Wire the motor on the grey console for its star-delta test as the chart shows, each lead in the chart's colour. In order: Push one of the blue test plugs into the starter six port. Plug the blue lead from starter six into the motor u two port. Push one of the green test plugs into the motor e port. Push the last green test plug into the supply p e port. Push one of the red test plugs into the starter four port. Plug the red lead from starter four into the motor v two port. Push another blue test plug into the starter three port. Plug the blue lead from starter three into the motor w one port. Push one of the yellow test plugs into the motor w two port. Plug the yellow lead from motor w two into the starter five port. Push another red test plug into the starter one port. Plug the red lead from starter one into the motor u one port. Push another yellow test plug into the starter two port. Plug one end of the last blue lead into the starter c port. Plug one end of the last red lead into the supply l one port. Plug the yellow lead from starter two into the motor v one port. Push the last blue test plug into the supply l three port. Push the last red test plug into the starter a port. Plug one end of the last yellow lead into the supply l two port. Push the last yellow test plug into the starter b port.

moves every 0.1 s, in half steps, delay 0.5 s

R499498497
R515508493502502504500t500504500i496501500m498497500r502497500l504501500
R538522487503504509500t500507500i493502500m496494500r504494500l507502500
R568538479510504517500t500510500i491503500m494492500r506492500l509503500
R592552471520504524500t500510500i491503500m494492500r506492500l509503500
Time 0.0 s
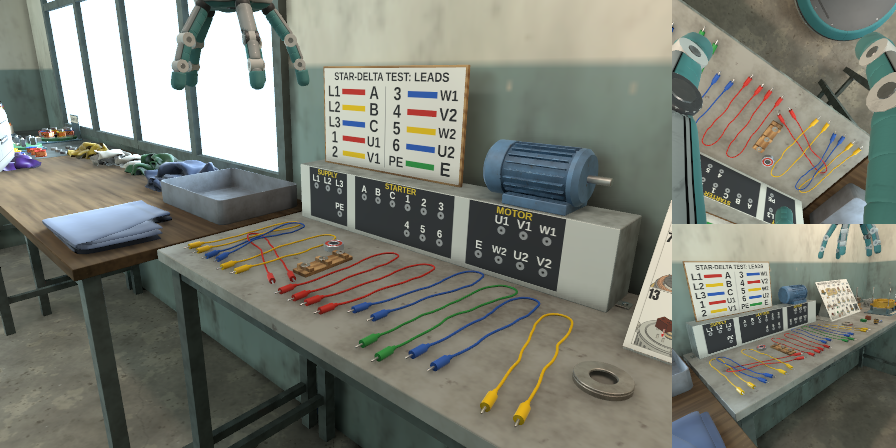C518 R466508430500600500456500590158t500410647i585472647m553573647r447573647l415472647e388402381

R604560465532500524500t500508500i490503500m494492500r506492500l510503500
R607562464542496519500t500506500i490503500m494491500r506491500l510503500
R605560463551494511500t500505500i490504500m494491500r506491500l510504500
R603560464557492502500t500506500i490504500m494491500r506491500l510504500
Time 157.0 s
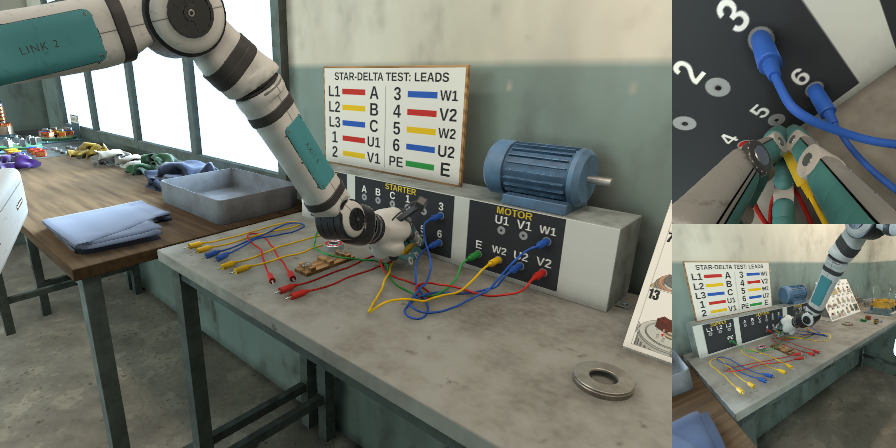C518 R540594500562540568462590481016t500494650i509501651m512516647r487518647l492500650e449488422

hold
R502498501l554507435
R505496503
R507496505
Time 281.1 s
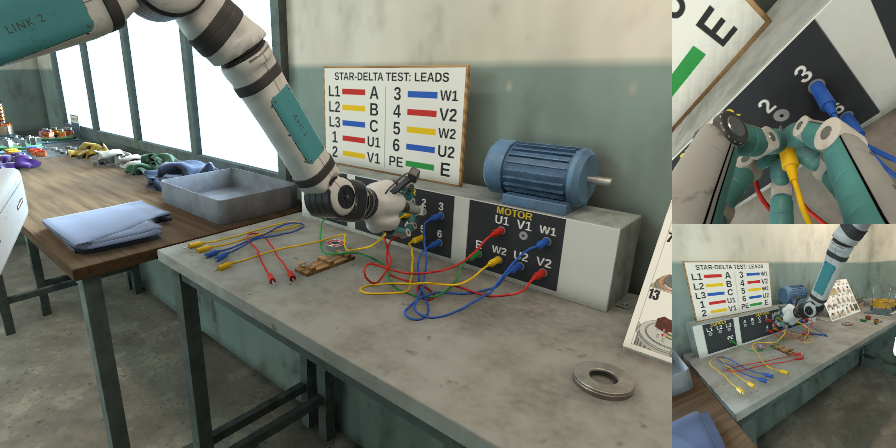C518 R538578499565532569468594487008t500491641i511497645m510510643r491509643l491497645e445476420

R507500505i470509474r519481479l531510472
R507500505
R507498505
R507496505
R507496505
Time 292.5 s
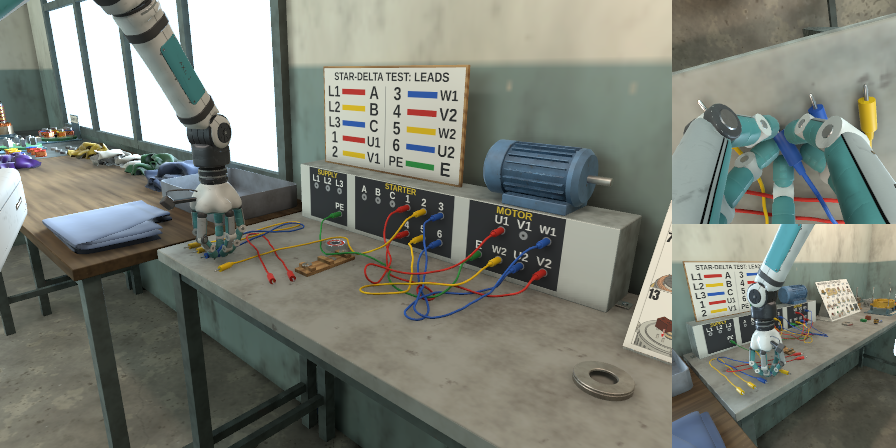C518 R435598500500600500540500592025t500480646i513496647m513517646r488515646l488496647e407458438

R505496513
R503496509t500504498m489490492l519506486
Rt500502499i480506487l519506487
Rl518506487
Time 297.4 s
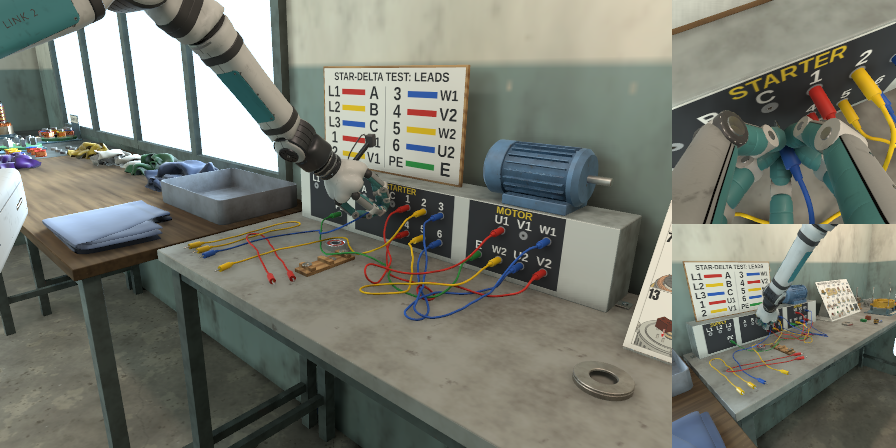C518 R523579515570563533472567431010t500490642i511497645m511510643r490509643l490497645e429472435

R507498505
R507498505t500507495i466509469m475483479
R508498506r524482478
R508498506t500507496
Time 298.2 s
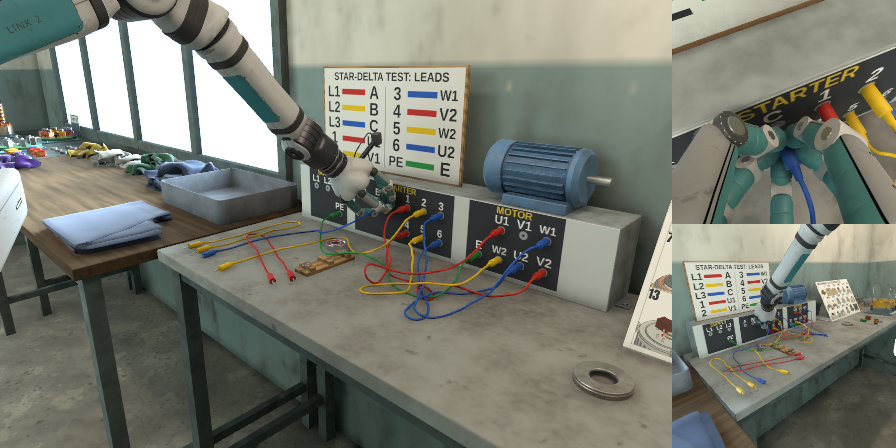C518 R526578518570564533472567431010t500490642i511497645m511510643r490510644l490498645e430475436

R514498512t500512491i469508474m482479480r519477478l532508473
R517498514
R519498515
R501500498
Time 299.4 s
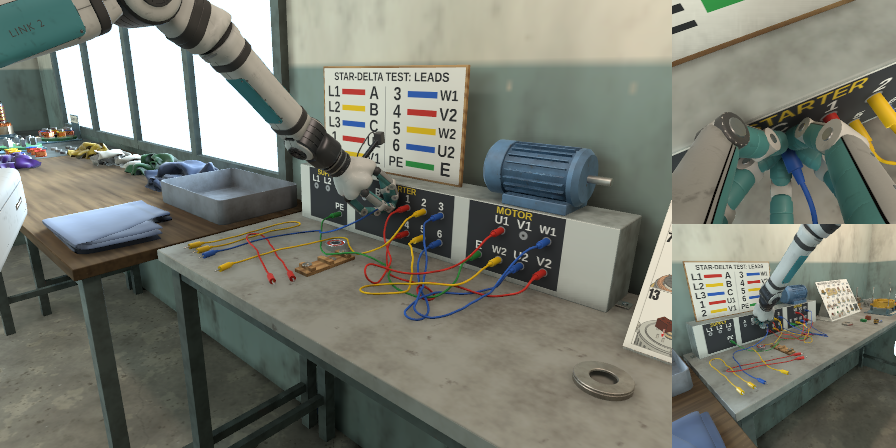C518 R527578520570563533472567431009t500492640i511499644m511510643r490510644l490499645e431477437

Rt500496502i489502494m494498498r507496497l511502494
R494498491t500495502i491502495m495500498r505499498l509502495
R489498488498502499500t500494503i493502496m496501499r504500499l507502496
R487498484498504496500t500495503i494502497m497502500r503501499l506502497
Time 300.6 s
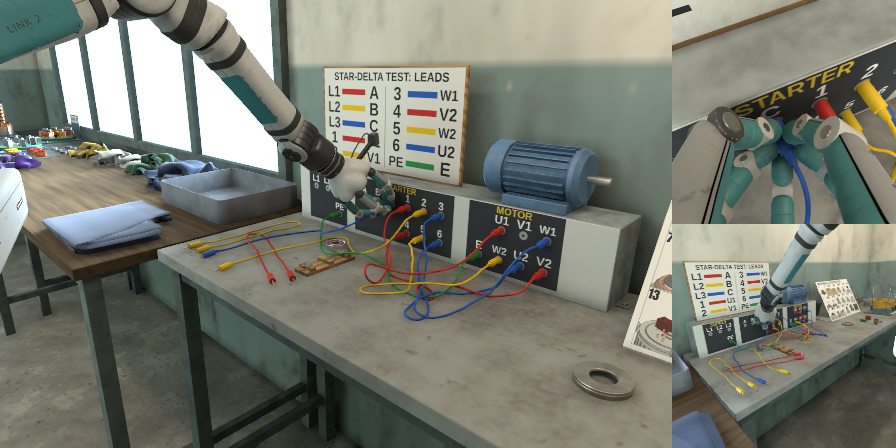C518 R525579517572562532472567431018t500483645i512495647m510514645r490512645l489496647e430475436

R501498498t500525482i464513466m480472472r521472471l537513465
R502496501t500531473i455515446m475466456r526465453l545516445
R505498503t500527477m475467458
R509500504t500524480r525466456
R513502506i456514448m475468459l544514447
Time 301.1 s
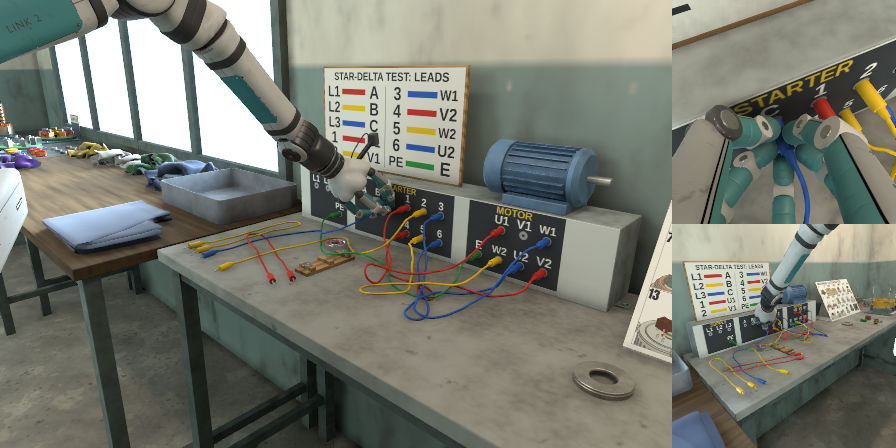C518 R525579517572562531472567431017t500482645i512496646m510514644r491512645l489496646e430475436

R516502509t500521482
R518502512
R521502515
R525502517
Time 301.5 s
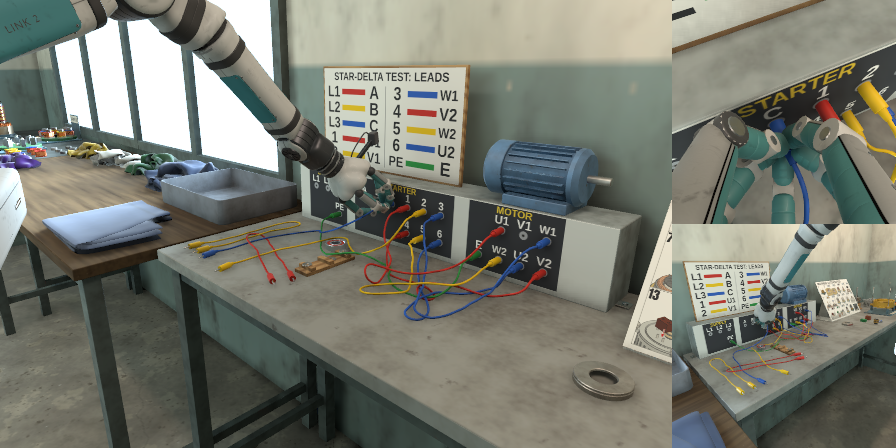C518 R525578518572562532472567431005t500493638i510497645m509510642r492510642l491497645e430475436

R527502521
R504502501
hold
hold
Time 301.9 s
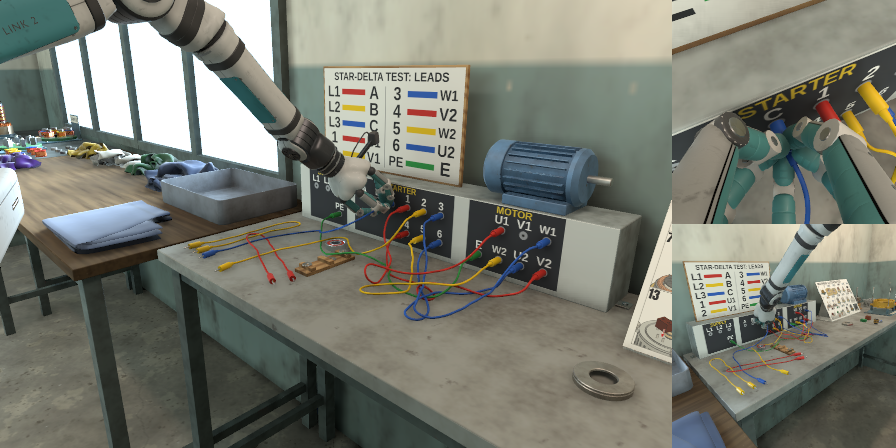C518 R525578518572563531472567431006t500494638i510498645m509510642r492510643l491498645e430476437

R508502503t500518485i459513454m476471465r524468462l542512453
Rt500515488i461512460m478473470r522471468l539512459
Rt500513491i464511466m480476475r520474473l536511465
R507502500t500511492i467510470m482478478r519476476l534510469
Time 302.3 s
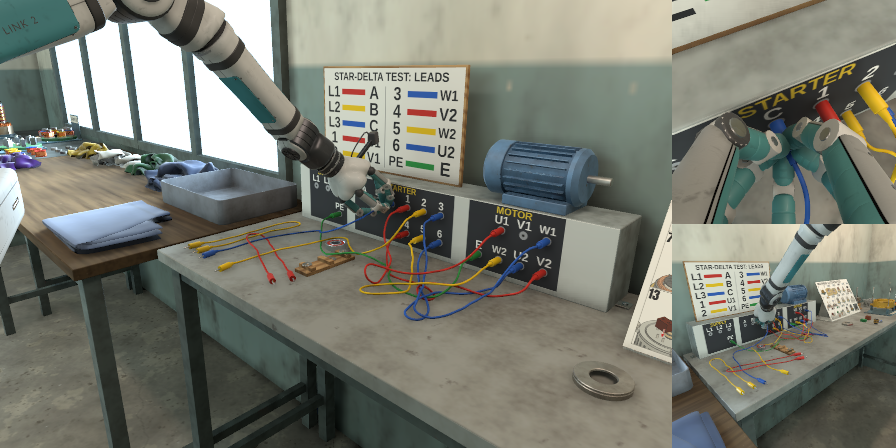C518 R525578518572562531472567431005t500494638i510497645m509509642r492510643l491498645e430476437

R502502497t500502499i481506485m489488490r511487489l519506484
R499502494t500489506i502499498m499503501r500502501l498499498
R499500494t500484508i511496502m504509505r495509504l488496502
R492498487i512497502m504511505r495510504l487496502
R475492473m504510504r495510504
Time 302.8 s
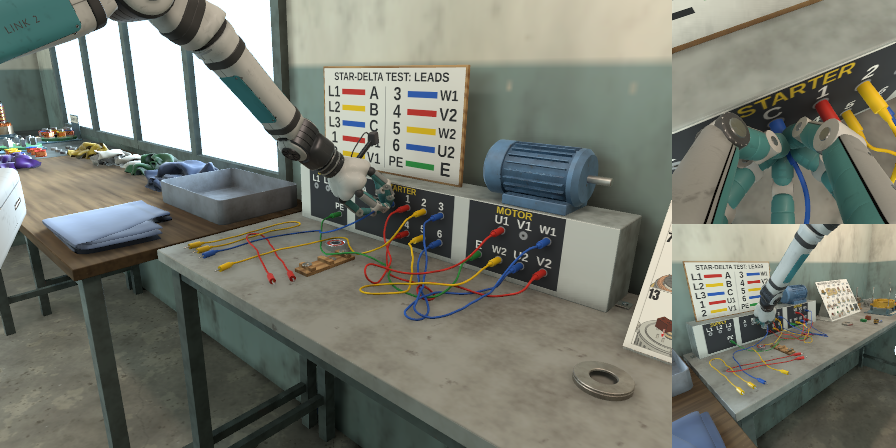C518 R525578518572562531472567431005t500494638i510497645m509509642r492509642l491498645e430475437

R454478454505506503500i504499500m502504501r498504501l496499500
R434460438512518511500i501500500m501500500r500501500
R419452430520538521500m500499500r501499500
R415460432532560531500r501499500
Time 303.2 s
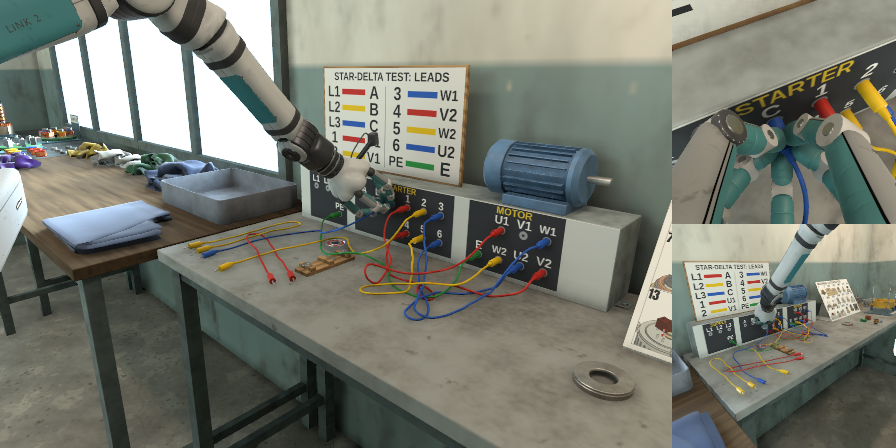C518 R525579517572562531472567431014t500486643i513495645m510511643r490511644l487495645e430475436

R416472438539574539500m499499500
R424484445539580542500
R427490450538582540500
R431496453537584542500
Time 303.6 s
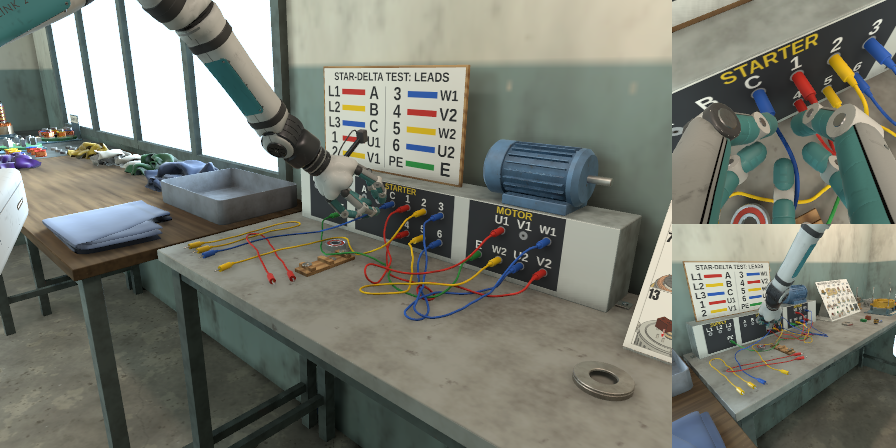C518 R516575508571564530466569436031t500478647i522493646m514519647r486519647l478493646e425464432

R432500454537586545500
R435512453533590547500
R433524452528592551500
R437540454524590553500
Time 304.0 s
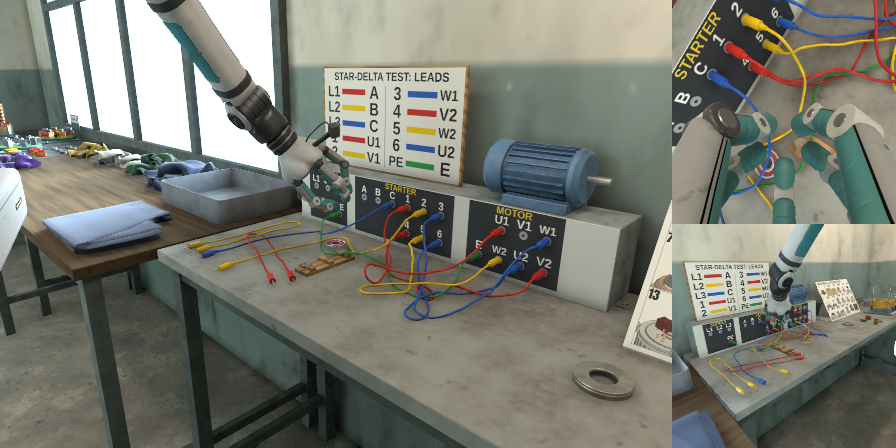C518 R498568495564576514426565483029t500478647i522493647m513518647r487518647l478493646e415450426

R440552457519584550500
R450554463511566541500
R460546473505546532500
R477528484502524518500
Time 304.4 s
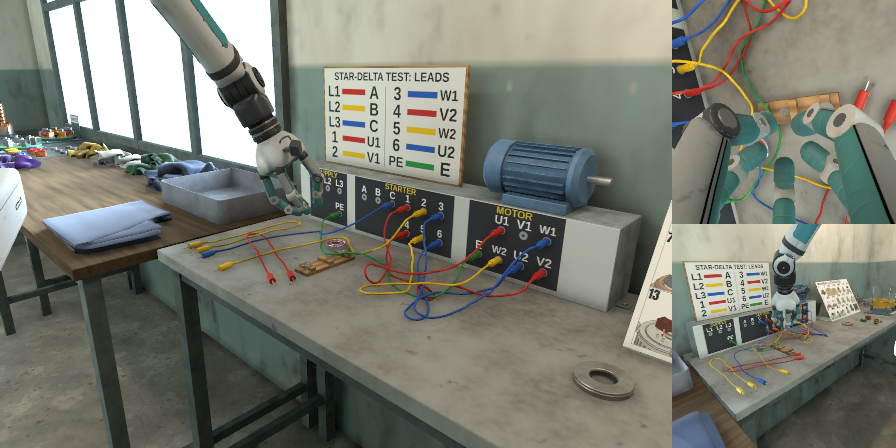C518 R483570484541591502421535550029t500478647i522493647m513518647r487518647l478493646e412445421

hold
hold
hold
R503526492500498500500
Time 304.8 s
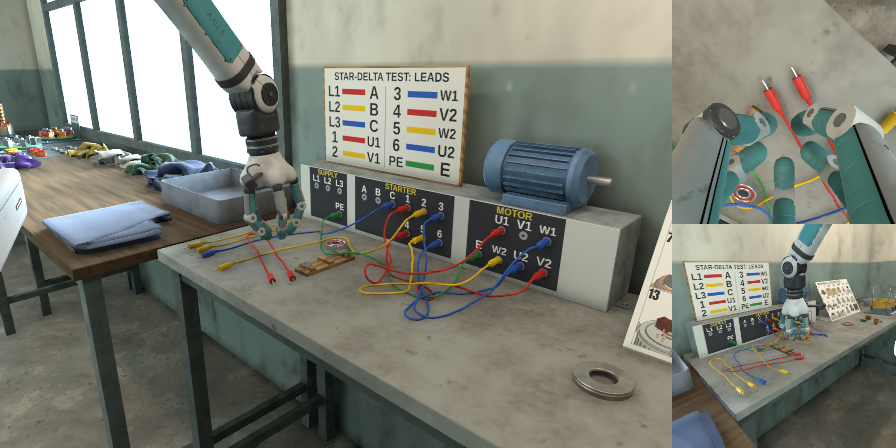C518 R469580475508600500459503591029t500478647i522493647m513518647r487518647l478493646e417446419

R505554486
R503562488500498500500
R503554492
R499544494
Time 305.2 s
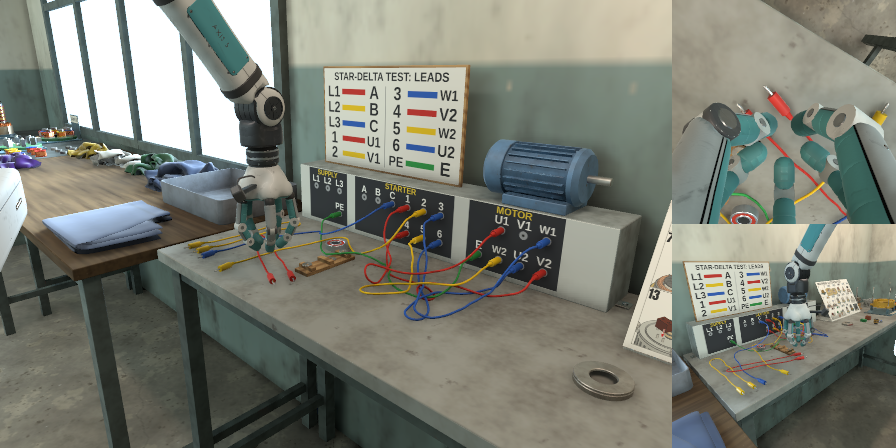C518 R466584473500600500469500595029t500478647i522493647m513518647r487518647l478493646e419448420

R498532496
R499516497
hold
hold
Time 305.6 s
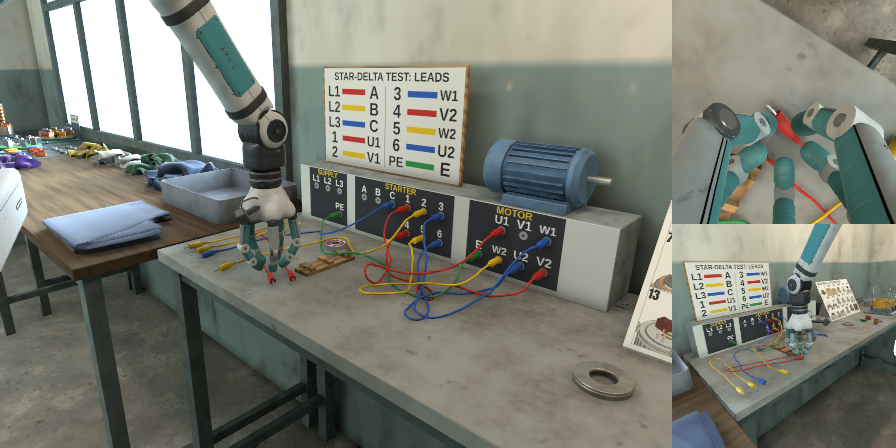C518 R467595471500600500467500595029t500478647i522493647m513518647r487518647l478493646e423453423

hold
R500494500t500502500i498500500m498498500r501498500l501500500
R498486499t500505500i495501500m497496500r503495500l504501500
R499484497m497495500
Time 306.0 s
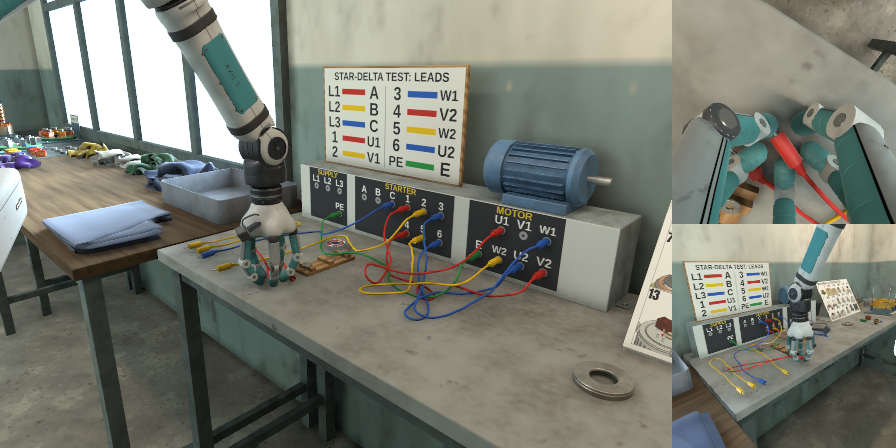C518 R467601471500600500467500594029t500478647i522493647m513518647r487518647l478493646e425457425

R499484497t500505500i495502500m499499499r501499499l504501500
Rt500499500i495502500l504502500
R499494497i495502500r500501499l504502500
Ri495502500l504502501
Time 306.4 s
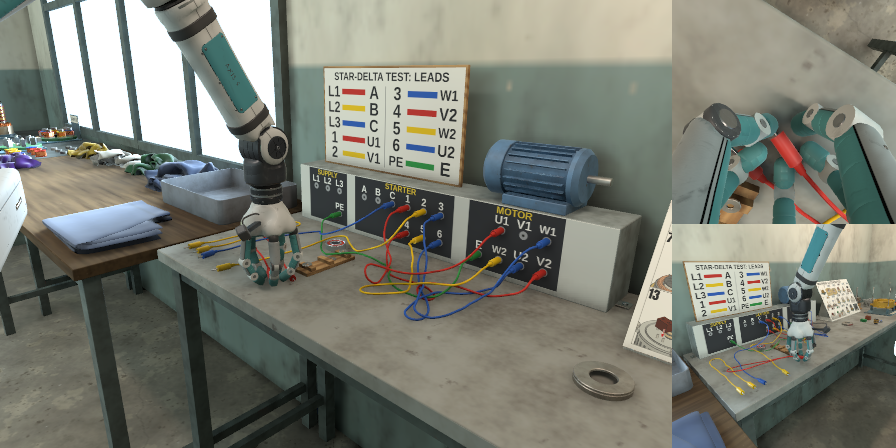C518 R467600471500600500467500595027t500479647i521493647m513517647r487518647l479493646e425457425

Ri495502500l505501500
Ri494502500l505501500
Rt500502499i497501498m499499499r501499499l503501498
Rt500503499i496501497m498498499r503497499l504501498
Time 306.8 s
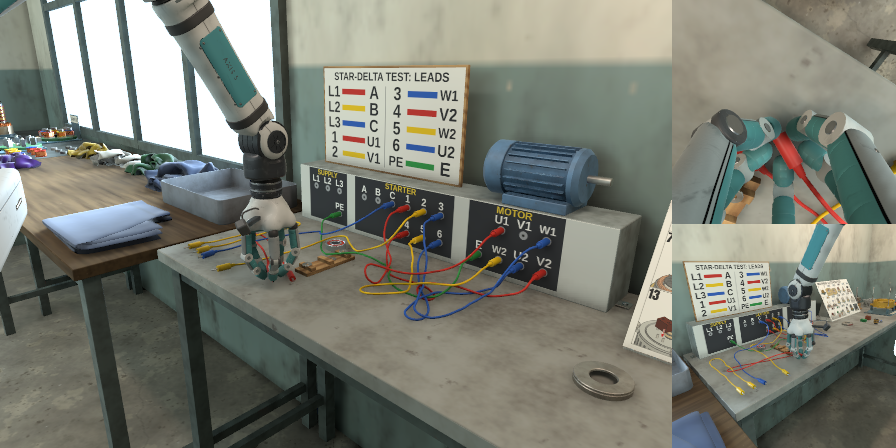C518 R467598471500600500467500595023t500482647i515495647m512516647r488516647l483495646e424455424

Rt500503499l504501497
Rt500502499i496501497m498497498r503497498
R497496505t500505497i490503494m495493496r506493495l510503494
R494496513t500509495i484505490m491488492r509488492l516504490
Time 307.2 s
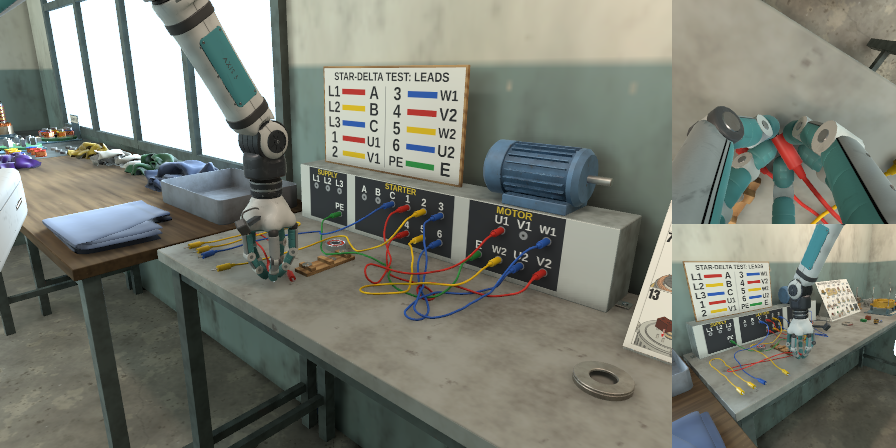C518 R467598471500600500467500595024t500480647i512497648m512516646r487516647l486496648e424455424

R493496514t500512493i480506487m489486490r511486490l520505487
R494496513t500510494i480505487m489489491r510488491
R497496508m490490492
Ri481504488l520503488
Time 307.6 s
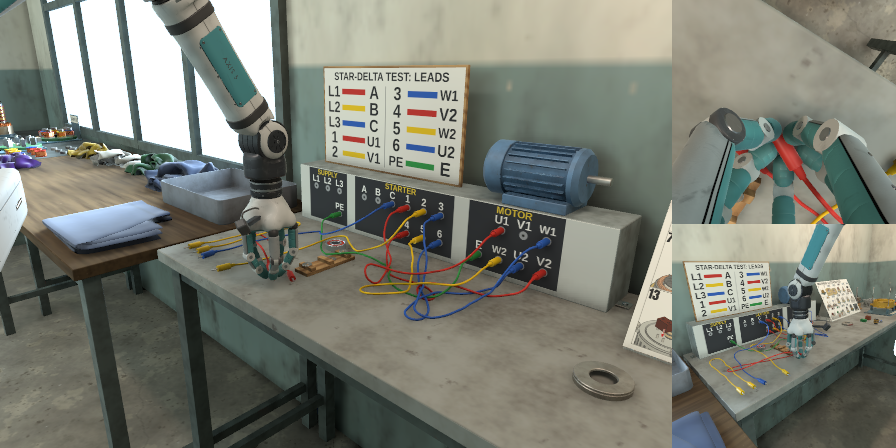C518 R467598471500600500467500595020t500483646i512497647m511515646r489515646l487496647e424455424

Rt500508496r511490492
hold
Rt500509495i479504486m489490492r511489491l521503486
Rt500516490i470507476m483482484r517481483l530505477
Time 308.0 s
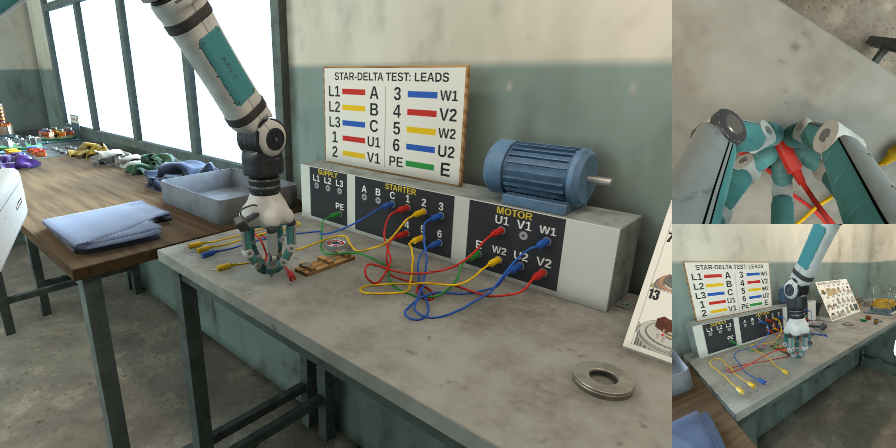C518 R466597474500600500467500594014t500486644i510498646m510511644r489512645l488498646e423455425

Rt500519487i466508471m481479479r519478479l534506472
Ri466508470l535506471
Ri468509473m482481481r519480480l532509473
R497484501l531509473
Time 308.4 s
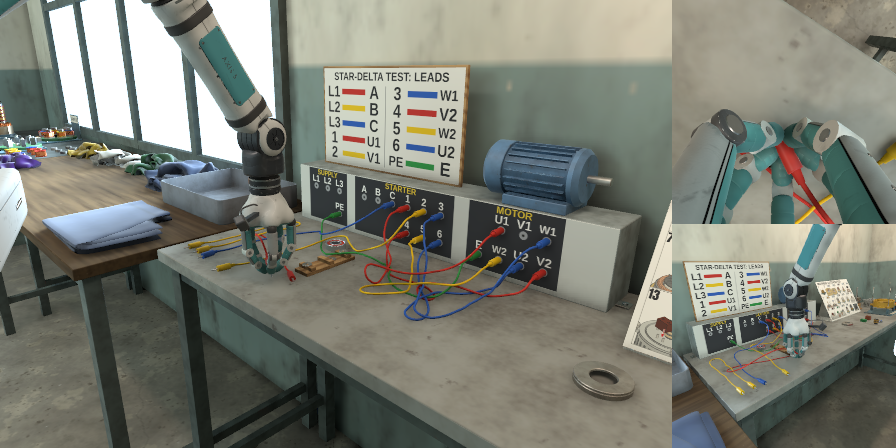C518 R466597474500600500467500595014t500486644i510498646m510511644r490512645l488498646e423456426

R496464502
R497452505i468508472m482482481l532509473
R497454505
R499468502
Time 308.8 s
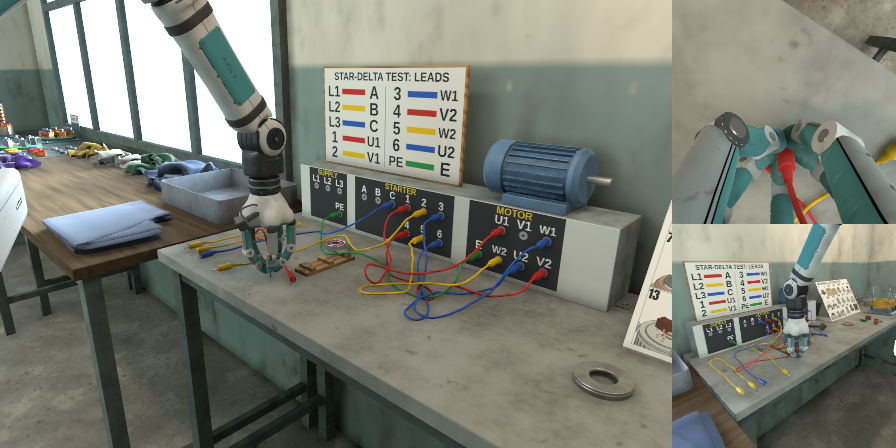C518 R466597474500600500467500595008t500491641i509497645m508509643r490510644l490496645e423456426

R498486499
Rt500515489m482482482r519481481
hold
hold
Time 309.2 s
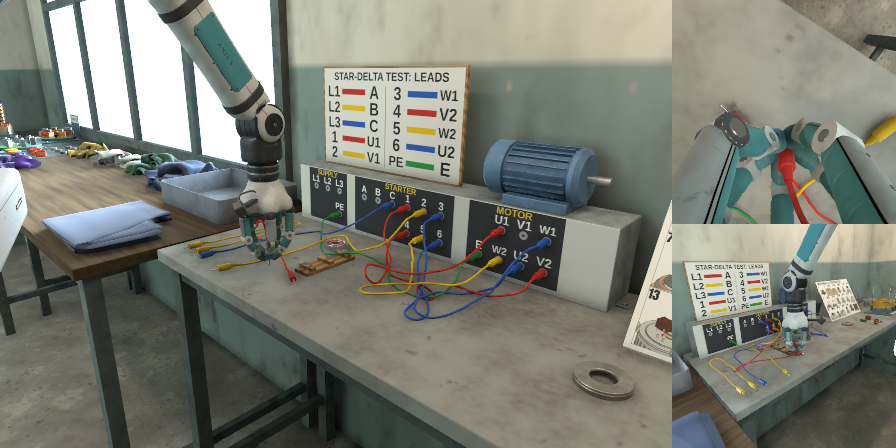C518 R465590476500600500467500595008t500491641i509497645m508509643r490510644l490496645e421452424

R502482508499494497500
R502462526497488491500
R502446550493470475500
R503436570486448461500t500516488i468507472m482483482r519482481
R501444583481438450500
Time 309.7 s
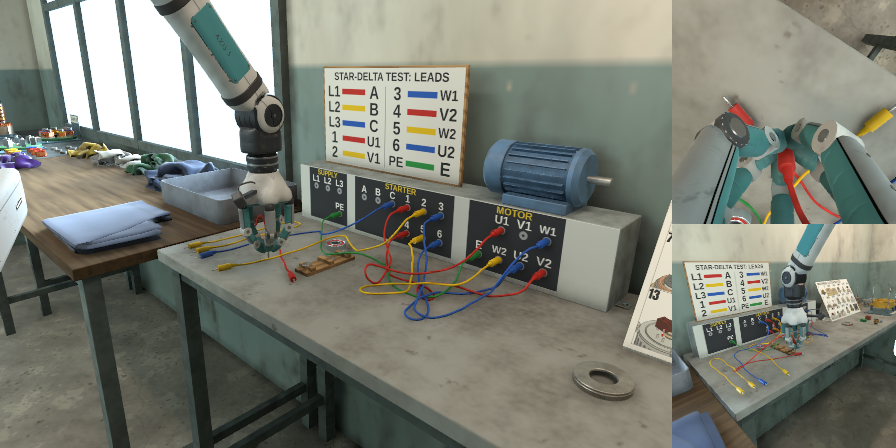C518 R465587476500600500467500595008t500491641i509497645m508509643r490510644l490496645e420450422

R502462586477436445500
R501482583475436444500
R501494580475436444500
R500502575477438445500
